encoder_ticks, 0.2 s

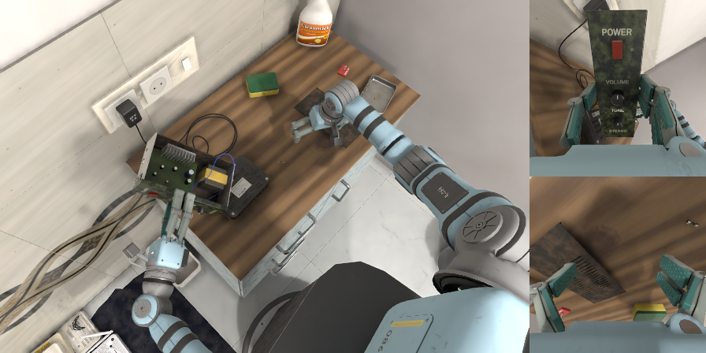R joints 20 37 64 31 -78 24, 411 -488 47, 16 -10 -98, 62 78 3, 120. L joints 29 -9 44 93 -55 128, 537 -65 172, 49 -87 -2, -46 -28 85, 65. Torso joints 404. Camera 247 53 952, 20 -34 -92, -80 -59 4
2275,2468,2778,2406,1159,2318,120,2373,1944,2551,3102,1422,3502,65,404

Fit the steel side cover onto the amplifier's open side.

2232,2533,2782,2480,1176,2153,120,2370,1944,2552,3118,1417,3493,56,405
